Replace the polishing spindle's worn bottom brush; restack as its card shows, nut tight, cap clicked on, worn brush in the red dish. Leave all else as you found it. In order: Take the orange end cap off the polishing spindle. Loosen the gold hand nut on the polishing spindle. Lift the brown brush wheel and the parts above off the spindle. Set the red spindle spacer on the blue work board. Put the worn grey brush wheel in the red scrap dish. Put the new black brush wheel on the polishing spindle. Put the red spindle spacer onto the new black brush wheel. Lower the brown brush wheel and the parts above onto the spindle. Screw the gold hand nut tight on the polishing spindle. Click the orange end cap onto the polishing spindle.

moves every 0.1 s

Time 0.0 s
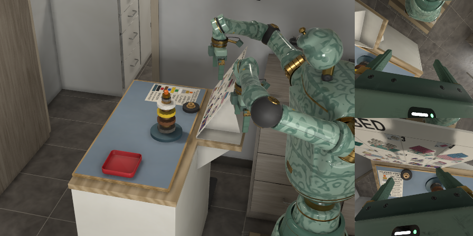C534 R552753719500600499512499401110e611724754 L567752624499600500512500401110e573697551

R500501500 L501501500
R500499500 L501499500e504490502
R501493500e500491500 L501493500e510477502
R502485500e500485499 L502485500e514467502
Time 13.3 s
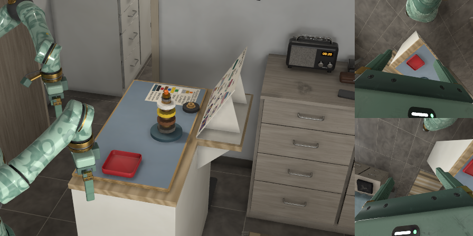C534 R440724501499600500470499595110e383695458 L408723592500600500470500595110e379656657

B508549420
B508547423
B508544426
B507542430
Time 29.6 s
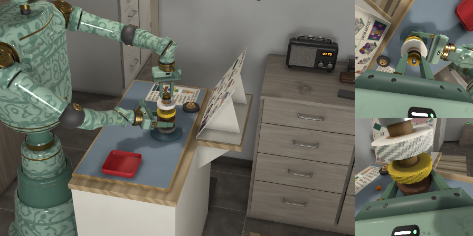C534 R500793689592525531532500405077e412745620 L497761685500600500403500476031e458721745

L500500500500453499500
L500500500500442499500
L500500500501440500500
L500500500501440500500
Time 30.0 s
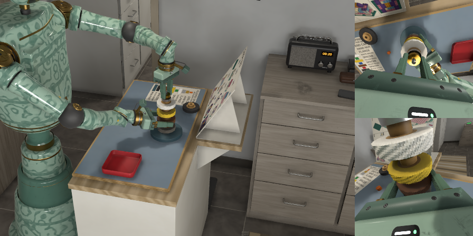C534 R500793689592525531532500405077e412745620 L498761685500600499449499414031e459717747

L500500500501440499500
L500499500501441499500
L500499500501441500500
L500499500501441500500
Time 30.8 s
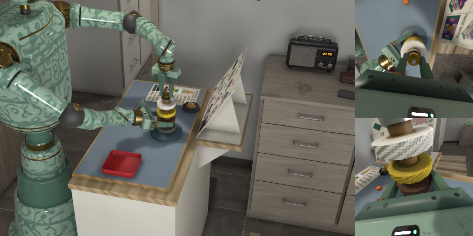C534 R500793689592525531532500405077e412745620 L497761685501600500595499469031e461708748

L500499499501441500500
L500499499501441500500
L500499499501441500500
L501499499501441499500
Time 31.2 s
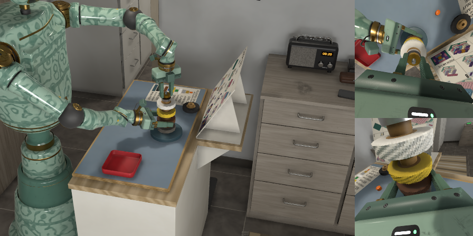C534 R500793689592525531532500405077e412745620 L497761685499600500584500555031e461703748

L501499499501441499500
L501499499501440499500
L501499499501441499500
L501499499502441499500
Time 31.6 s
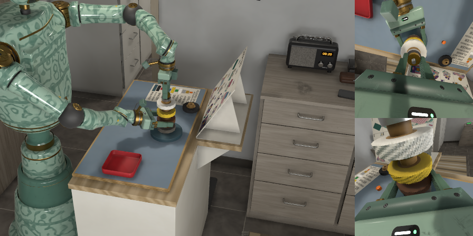C534 R500793689592525531532500405077e412745620 L497761685499600499509501600031e461698748

L501499500502441499500
L501499500502441499500
L501499500501445500500e499485495
L501499500501466500500
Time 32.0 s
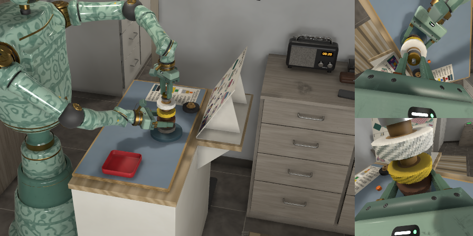C534 R500793689592525531532500405077e412745620 L497761685500600499430500571031e461692746

L501499500501488500500
L501499500501498500500
hold
L500500500500500500500
hold
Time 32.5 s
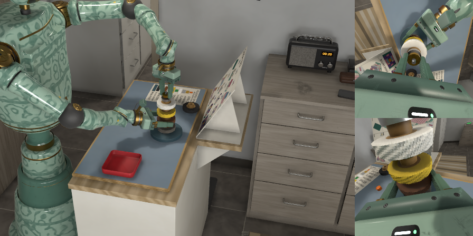C534 R500793689592525531532500405077e412745620 L497761685500600499422500562031e461691746

hold
hold
L500499500500502500510
L501499500501507500500
L501499500501526500500
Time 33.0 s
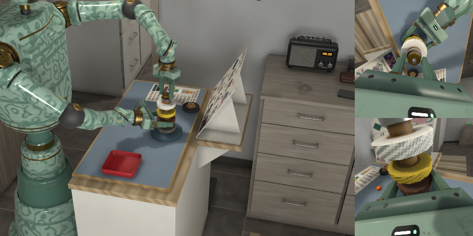C534 R500793689592525531532500405077e412745620 L497761685500600500428500570041e461691746

L499500499500547500500
L499500500499557501500
L500500501500558501500
L500500500500558500500
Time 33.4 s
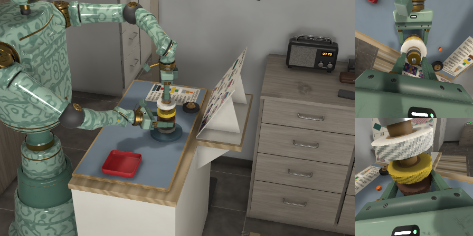C534 R500793689592525531532500405077e412745620 L497761685500600500504500600041e461697747

L499500500499559500500
L499500500500559501500
L499500500500558501500
L500500500500558500500
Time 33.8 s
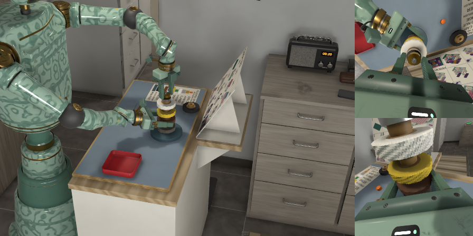C534 R500793689592525531532500405077e412745620 L497761685500600500580500560041e461702748

L500500500499559500500
L500500500499559501500
L499500500500558501500
L500500500500558500500
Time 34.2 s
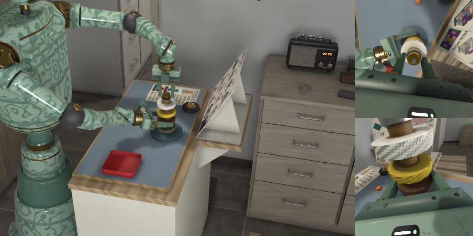C534 R500793689592525531532500405077e412745620 L497761685500600500597500475041e461708748

L500500500500559500500
L499500500499558500500
L499500500499558500500
L499500500500558500500
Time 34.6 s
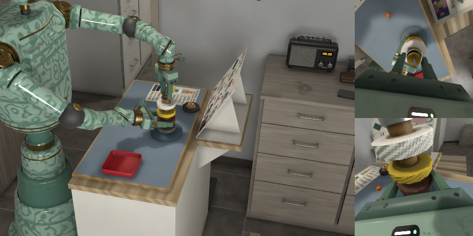C534 R500793689592525531532500405077e412745620 L497761685500600500542500409041e460713748

L500499499500559500500
L500499499500559501500
L499500500500558501500
L500500500499558500500
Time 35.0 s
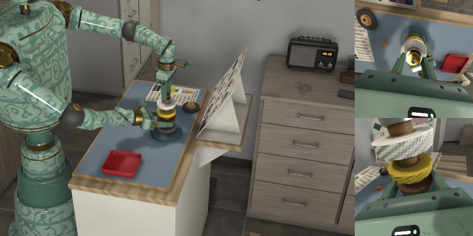C534 R500793689592525531532500405077e412745620 L497761685500600500457500410041e459717746

L500500500499559500500
L499500500499559501500
L499500500500554501460
L500500500500533500500
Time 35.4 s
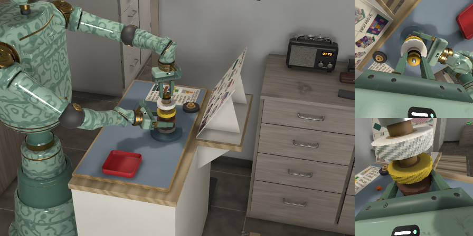C534 R500793689592525531532500405077e412745620 L497761685500600500405500470033e458721745

L500500500500507500500
L499500500500476500500
L499499500500452499500
L499499500500442499500
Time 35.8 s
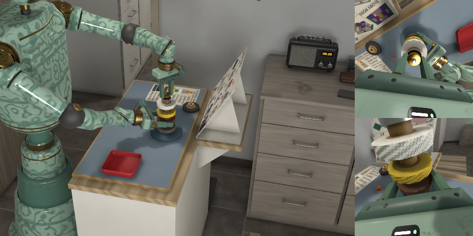C534 R500793689592525531532500405077e412745620 L497761685500600499427500432033e458720746

L499499500501440499500
L499499500501441500500
L499499500501441500500
L499499500501441500500
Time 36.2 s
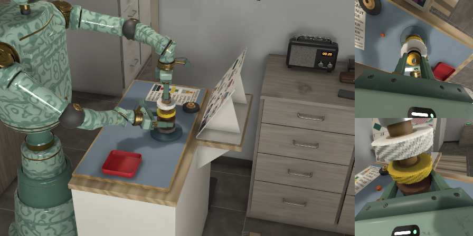C534 R500793689592525531532500405077e412745620 L497761685500600499519499402033e460714748

L499499500501441500500
L499499500502441500500
L499499500502441500500
L500499500501440500500
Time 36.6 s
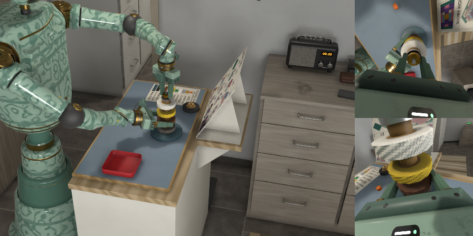C534 R500793689592525531532500405077e412745620 L497761685501600500583499444033e460710748

L500499499501440500500
L500499500501441500500
L500499499500441500500
L500499499500441499500
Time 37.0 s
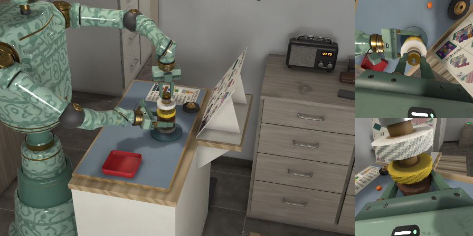C534 R500793689592525531532500405077e412745620 L497761685500600500596500530033e461705748

L500499500501441499500
L500499500501441499500
L500499499501441499500
L500499499501441499500
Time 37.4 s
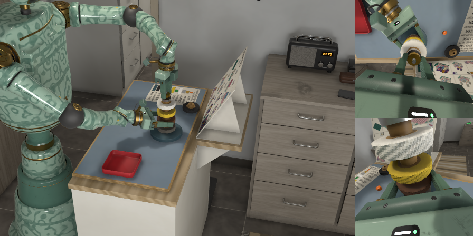C534 R500793689592525531532500405077e412745620 L497761685499600500537500593033e461700748

L500499499501441499500e500483496
L500499500501441499500
L500498500501441499500
L500498500501441500500
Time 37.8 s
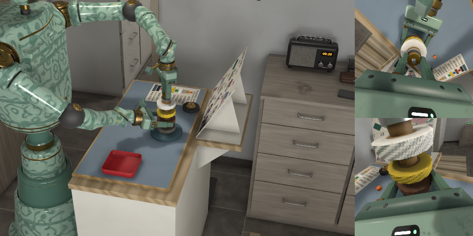C534 R500793689592525531532500405077e412745620 L497761685500600500451500587033e461694747

L500498500501445500500
L500498500501465500500
hold
hold
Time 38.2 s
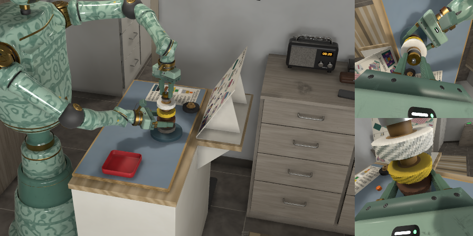C534 R500793689592525531532500405077e412745620 L497761685500600500419500559033e461691746

hold
L500499500500501500510
L500499500500506500508
L500499500500526500500
L499500500500547501500
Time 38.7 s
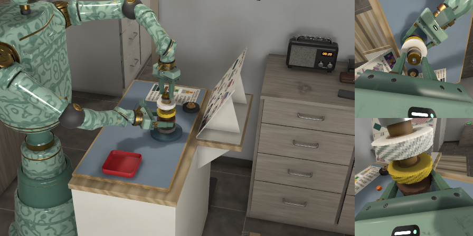C534 R500793689592525531532500405077e412745620 L497760685500600499431501572041e461692746

L499501500500557501500
L500500500500559500500
L500500500500559500500
L499500500500559500500
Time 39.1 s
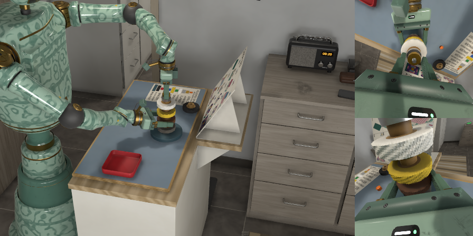C534 R500793689592525531532500405077e412745620 L497760685500600500511500599041e461698747

L499500500500559501500
L500500500500559501500
L500500500499559500500
L499500500499559500500
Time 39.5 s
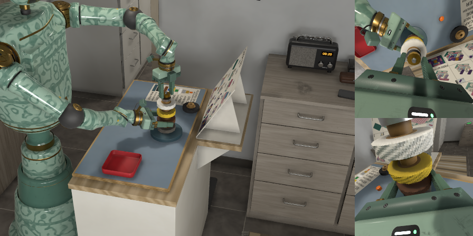C534 R500793689592525531532500405077e412745620 L497761685500600500585500553041e461704748

L499500500500558500500
L500500500500559500500
L500500500500559501500
L499500500500559501500
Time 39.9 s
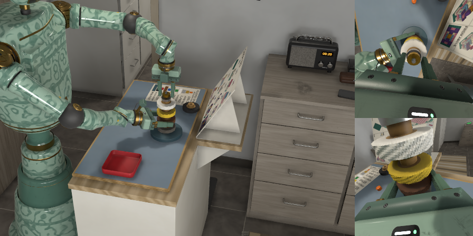C534 R500793689592525531532500405077e412745620 L497761685500600500595500468041e461709748

L500500500499559500500
L500500500499558500500
L499500500500558500500
L499499499500559500500
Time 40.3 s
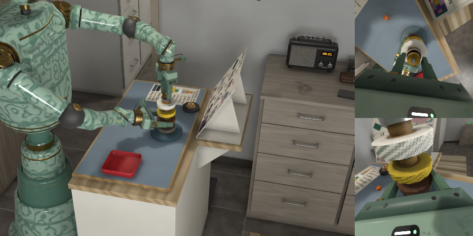C534 R500793689592525531532500405077e412745620 L497761685500600500535500406041e460714747

L500500500500559500500
L500500500500559501500
L500500500499559501500
L499500500499559501500
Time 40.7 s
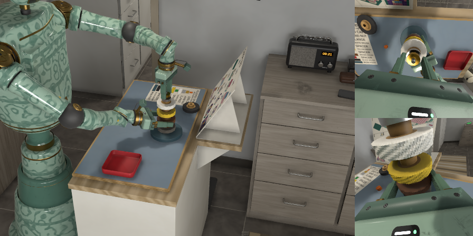C534 R500793689592525531532500405077e412745620 L497761685500600500448500414041e459718746

L499499500499559500500
L500500500499554500460
L500500500500533500500
L500500500500507500500
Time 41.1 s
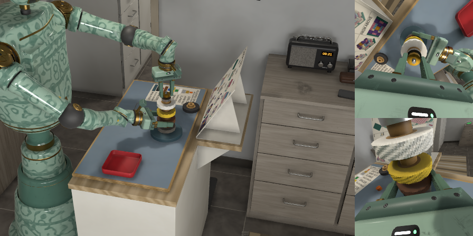C534 R500793689592525531532500405077e412745620 L497761685500600499404500471033e458722745

L499499500500476500500
L499499500501452499500
L499499500501442499500
L499499500501440499500
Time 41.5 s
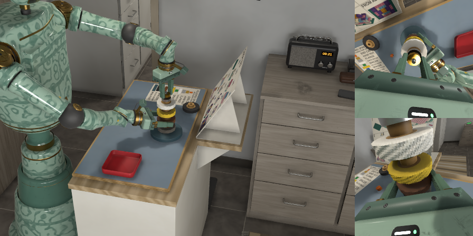C534 R500793689592525531532500405077e412745620 L497761685500600499436500423033e459719746

L499499500501441499500
L499499500501441499500
L499499500501441500500
L499499500501441500500
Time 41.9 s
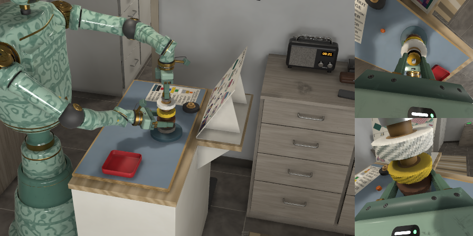C534 R500793689592525531532500405077e412745620 L497761685500600499520499402033e460714748

L499499500501441500500
L499499500501441500500
L499499499501441500500
L500499499501440500500
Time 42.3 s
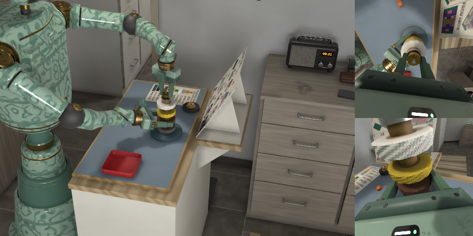C534 R500793689592525531532500405077e412745620 L497761685501600500589499454033e461709748

L500499499501440500500
L500499499501441500500
L500499499501441500500
L500499499500441500500
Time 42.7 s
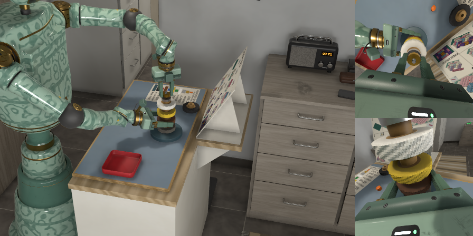C534 R500793689592525531532500405077e412745620 L497761685500600501591500542033e461704748

L500499499500441499500
L500499499501441499500
L500499499501441499500
L500498499501441499500e499482498
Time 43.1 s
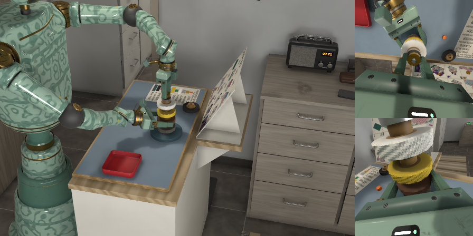C534 R500793689592525531532500405077e412745620 L497761685499600500524500597033e461699748

L500498500501441499500
L500498500501441499500
L500498500501441499500
L500498500501445499500
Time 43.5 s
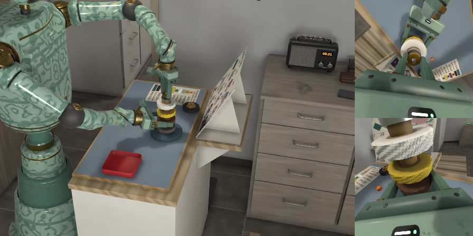C534 R500793689592525531532500405077e412745620 L497760685500600499440500580033e461692747

R499501499 L500498500501466500500
L500498500501488500500
hold
hold
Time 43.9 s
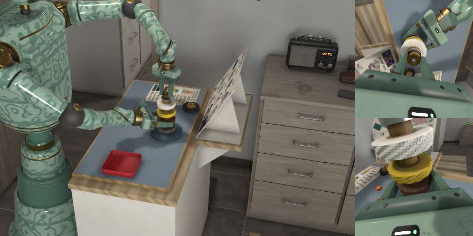C534 R500793689592525531532500405077e412745620 L497760685500600500418500558033e461690746

L500498500500501500510
L500499500500506500508
L500499500500526501500
L499500500500547501500
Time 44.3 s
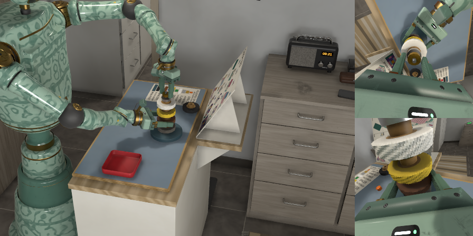C534 R500793689592525531532500405077e412744620 L497760685499600499437500578041e461691746

L499500500500557500500
L499500500500559500500
L499500500500559500500
L500500500500559500500
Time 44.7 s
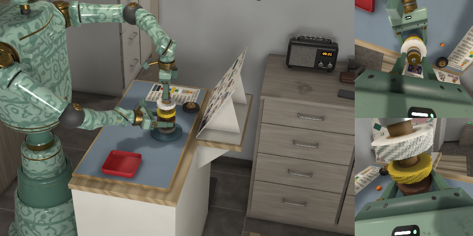C534 R500793689592525531532500405077e412745620 L497760685500600500520500598041e461697748

L500500500500559501500
L500500500500559501500
L499500500500559500500
L499500500500558500500
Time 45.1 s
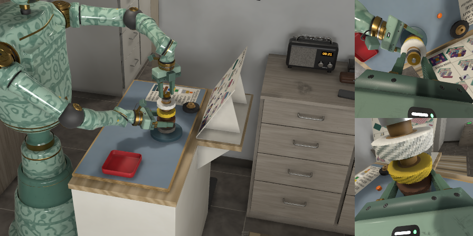C534 R500793689592525531532500405077e412745620 L497760685500600500589500545041e461703748

L499500500500558501500
L500500500499559501500
L500500499499559500500
L500500500500559500500
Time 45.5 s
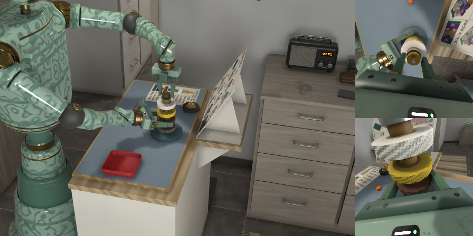C534 R500793689592525531532500405077e412745620 L497760685500600500591500459041e461709748

L499500500500559500500
L499500500499559500500
L499500500500559501500
L500499499500559501500
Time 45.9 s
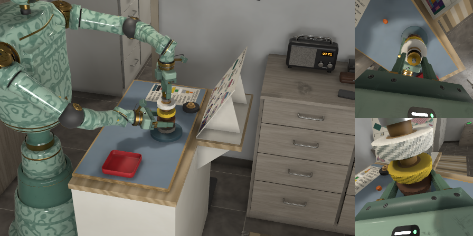C534 R500793689592525531532500405077e412744620 L497760685500600500514500401041e460714747

L500500499499559500500
L499500500499559500500
L499500500500559500500
L499500500500559500500
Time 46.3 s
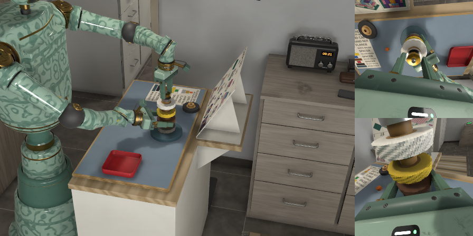C534 R500793689592525531532500405077e412744620 L497760685500600500440500420041e459718746

L500499500499559501500
L500499500499554501460
L499500500500533500500
L499500500500506500500
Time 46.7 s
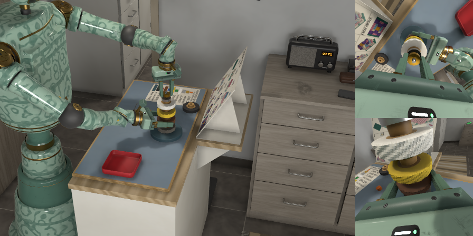C534 R500793689592525531532500405077e412744620 L497760685500600500405500470031e458722745

L499500500500476500500
L499500500501452499500
L499500500501442499500
L499500500501440499500
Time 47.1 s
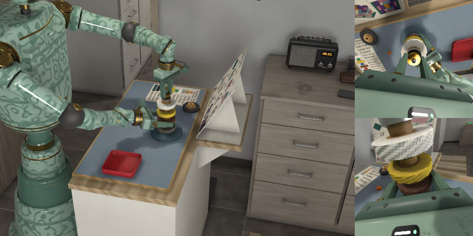C534 R500793689592525531532500405077e412744620 L497760685500600499446499416031e459718746

L499500500501440499500
L499500500501441499500
L499500500502441499500
L499500500502441500500
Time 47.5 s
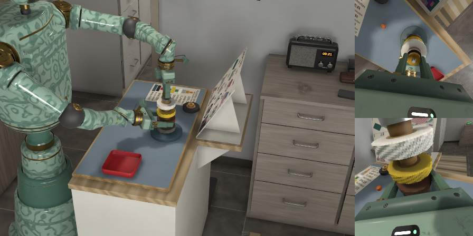C534 R500793689592525531532500405077e412745620 L497760685501600499533499406031e460714748

L499500500502441500500
L499500500502441500500
L499500500501441500500
L499500500501440500500
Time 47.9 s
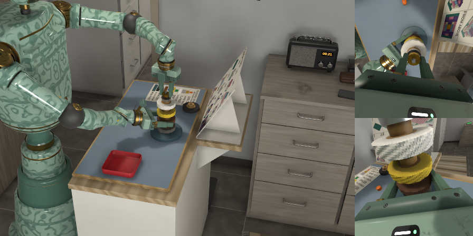C534 R500793689592525531532500405077e412745620 L497760685501600499594499466031e461709749

L500500499501440500500
L500499499501441500500
L500499499501441500500
L500499499501441500500
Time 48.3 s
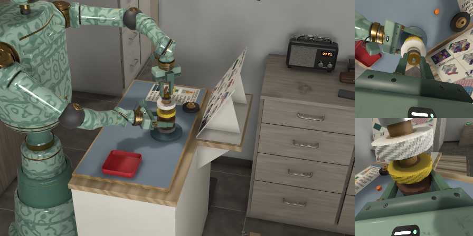C534 R500793689592525531532500405077e412745620 L497760685500600500585500553031e461703748

L500499499501441500500
L500499499501441500500
L500499499501441500500
L500499500501441499500e500484497
